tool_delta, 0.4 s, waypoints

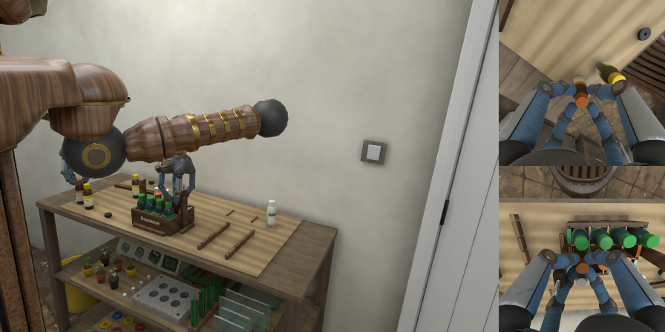R -264 517 1177, -8 100 0, -30 -2 95, 19, tips 0 -19 177, 20 0 178, -1 20 178, -20 -1 178. L -733 536 1361, 3 99 -10, 89 -7 -45, 36, tips 0 28 179, 28 0 179, 0 -28 179, -28 0 179. Base. Camera 1497, 1 30 95, 100 -5 0

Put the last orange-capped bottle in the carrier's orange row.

R499500510500500500486t500511494i483498490m500483491r519501488 L500500500500500500499i500500500m500500500r500500500 B500500500
